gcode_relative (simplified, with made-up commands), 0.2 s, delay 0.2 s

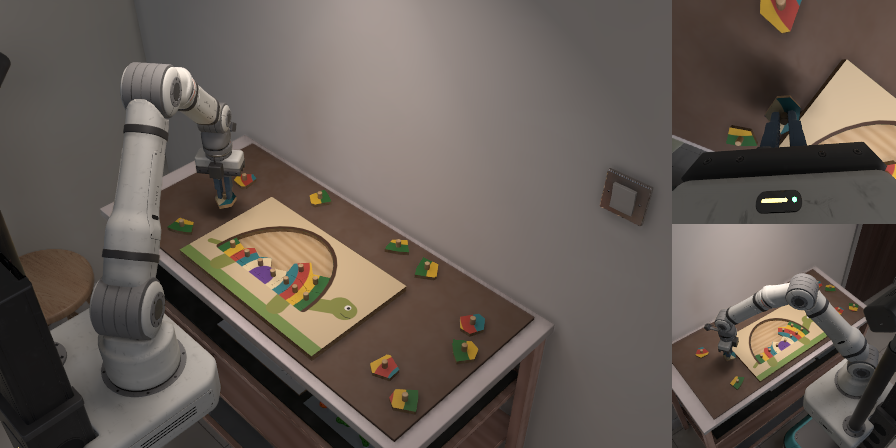R 515 329 878, 0 0 -100, 59 -81 0, 11. Base. Camera -346 -1012 2068, 52 57 -64, 72 -70 -3

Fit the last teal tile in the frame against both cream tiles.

G91 G1 X-7.1 Y-52.5 Z-0.1 A0.2 B0.2 C10.0 S0.4
